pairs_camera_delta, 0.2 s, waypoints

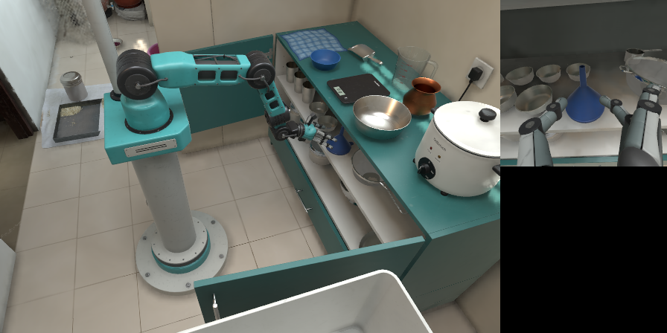R 327 -151 1471, 91 0 41, 29 70 -66, 44, tips 0 -31 122, 19 82 112, 0 29 123, -19 82 112. Camera 1093, -1 -68 -73

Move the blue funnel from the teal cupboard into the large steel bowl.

position x=+21 y=+1 z=+14 rotation rx=+0.0 ry=-0.1 rz=+0.1 grip=+1 thumb thumb_x=+0 thumb_y=+0 thumb_z=+0 index index_x=+0 index_y=+4 index_z=-4 middle middle_x=+0 middle_y=+0 middle_z=+0 ring ring_x=+0 ring_y=+4 ring_z=-4
